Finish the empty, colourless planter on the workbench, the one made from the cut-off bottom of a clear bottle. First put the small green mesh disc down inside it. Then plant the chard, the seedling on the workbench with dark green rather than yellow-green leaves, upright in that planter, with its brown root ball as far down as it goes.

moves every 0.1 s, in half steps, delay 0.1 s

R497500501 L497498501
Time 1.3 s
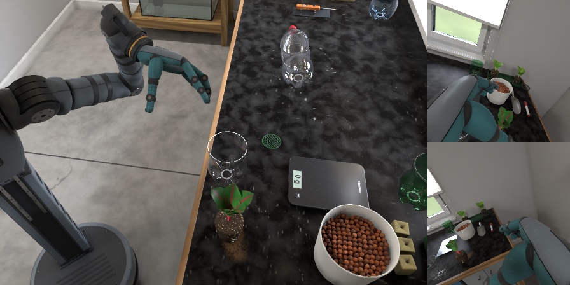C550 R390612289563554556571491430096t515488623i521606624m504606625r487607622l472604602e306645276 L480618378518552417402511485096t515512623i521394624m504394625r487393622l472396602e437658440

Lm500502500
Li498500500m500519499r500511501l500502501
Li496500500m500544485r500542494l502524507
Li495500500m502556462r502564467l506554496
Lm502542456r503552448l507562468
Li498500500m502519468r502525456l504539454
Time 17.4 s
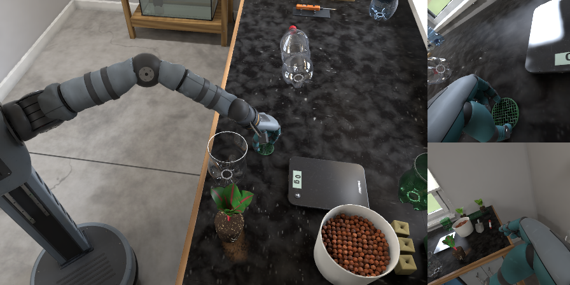C550 R390622289563554556571491430096t515488623i521606624m504606625r487607622l472604602e306655276 L538707420500600500413500451028t515484624i515426625m506457569r490460561l479460555e457627414

L496490501
L496476501
L496458501500498500500
L494444500500496500500
L491432497500492500500
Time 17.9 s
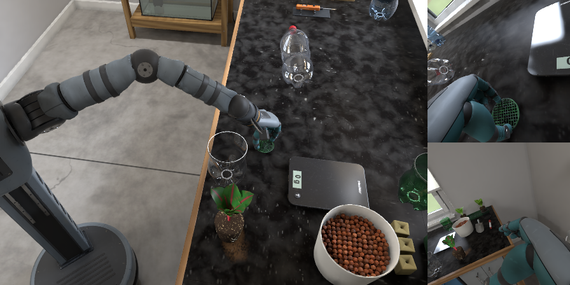C550 R390622289563554556571491430096t515488623i521606624m504606625r487607622l472604602e306655276 L538703420500600500413500451028t515484624i515427625m506456567r490459559l479459553e456623415

L489424494500488500500
L489418494500484500500
L489414494500482500500
L483412488500480500500
L473412480499478502500
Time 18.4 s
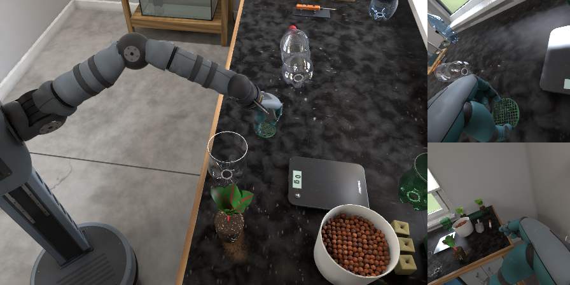C550 R390622289563554556571491430096t515488623i521606624m504606625r487607622l472604602e306655276 L536682419500600500420500440028t515484624i515427625m506456567r490459559l479459553e452612413

L455424465499476502500e475444462
L437442450500474500500e469440462
L427466441502474501500e469456481
L424488440501476503500e478474497
L426506440499480502500e485486506
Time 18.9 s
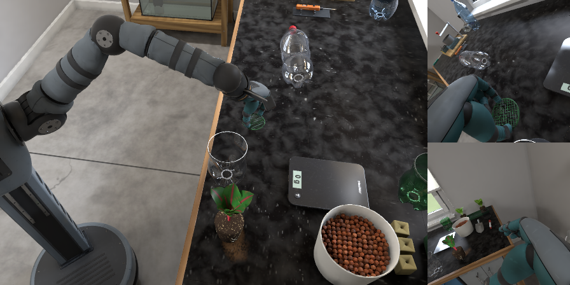C550 R390622289563554556571491430096t515488623i521606624m504606625r487607622l472604602e306655276 L523664408500600500436500423028t515484624i515427625m506456567r490459559l479459553e444597407

L429514442499482502500e495496509
L442518452499486502500e504506508
L459520467500490500500e507510505
L477514481e508508503
L489506494
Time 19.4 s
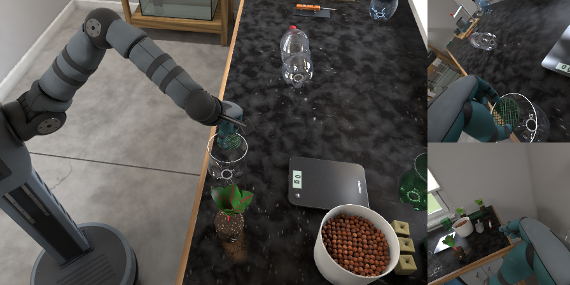C550 R390622289563554556571491430096t515488623i521606624m504606625r487607622l472604602e306655276 L508667395500600500448500415028t515484624i515427625m506456567r490459559l479459553e442595409

L496500501497500501500
hold
L497502501
L498516499e510514501
L500532500e519526507
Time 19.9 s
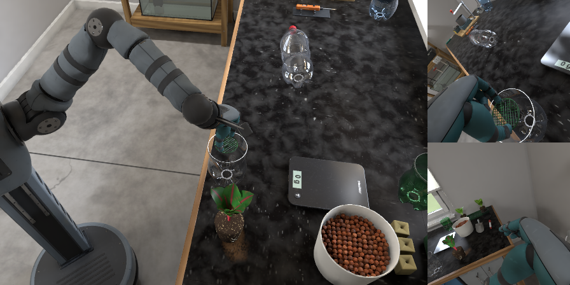C550 R390622289563554556571491430096t515488623i521606624m504606625r487607622l472604602e306655276 L506668393499600499449499414028t515484624i515427625m506456567r490459559l479459553e442596410

L499538502e520524505
L499534502e515518499
L497530501
L497524501
L497514501t500497500i500503500m500500501r500500501l501501501
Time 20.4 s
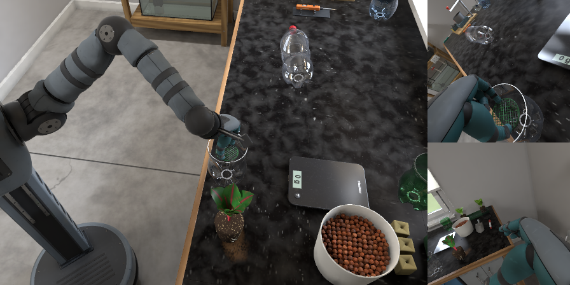C550 R390622289563554556571491430096t515488623i521606624m504606625r487607622l472604602e306655276 L507677393499600499449499414028t515484624i515427625m506456567r490459559l479459553e446601411

Lt500499500i500498500m500501505r500502503l500500502
Lt501500500i500495500m500501507r500501507l501501505
Lt500501500i500495500m500500506
Lt500501500l501502503
Lm500500501l500500501
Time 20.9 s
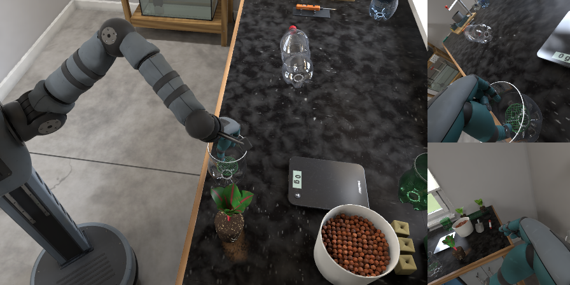C550 R390622289563554556571491430096t515488623i521606624m504606625r487607622l472604602e306655276 L507680393499600499449499414029t515484624i515424625m506457572r490460564l479460557e447602411

Ll500500501
Ll500500501
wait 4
L497500501
hold
hold
hold
L497480501t500499500
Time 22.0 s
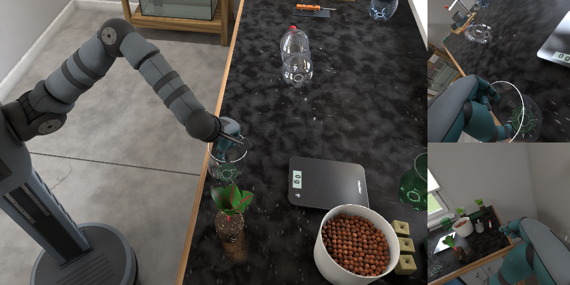C550 R390622289563554556571491430096t515488623i521606624m504606625r487607622l472604602e306655276 L507680393499600499449499414030t515485624i515422625m506457574r490460566l479461560e447602411

L497460501t500494500i500505500m500500499r500500499l500500499
L497446497501500498500t500493499i500506499m500500497r500500497l500500497
L496440488499500496500t500494499l501500497
L496438469497502490500t500501500i500499500m500500501r500500501l500500501e492488499
L497440453495502483500l500500502e497494497
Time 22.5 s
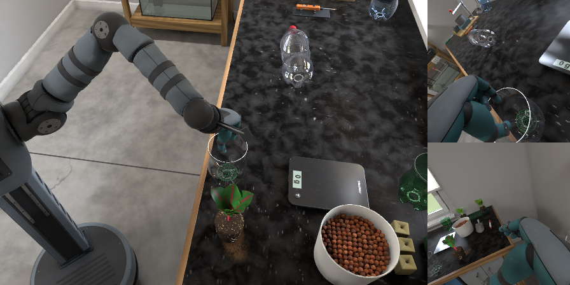C550 R390622289563554556571491430096t515488623i521606624m504606625r487607622l472604602e306655276 L507669392501600499449500414021t515478624i515428624m506456572r490460564l479461557e443598411

L499448436492500480500l500500502e502498488
L499456423491500478500m500500501e507502479
L499470417490500475500e512504470
L497482416490500473500e516508465
L499490419491502476500e516510459
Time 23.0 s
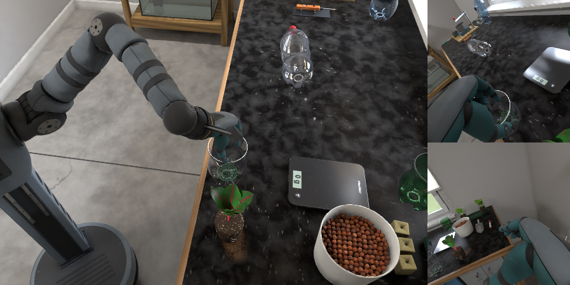C550 R390622289563554556571491430096t515488623i521606624m504606625r487607622l472604602e306655276 L508656373520598492449504414025t515481624i515425625m506457574r490460566l478461559e444598407

L499498423491502478500e518514455
L500502428490502480500e519518458
L500502434491502482500e520522460
L499502447493500485500e517520464
L497502459494500487500e507512467
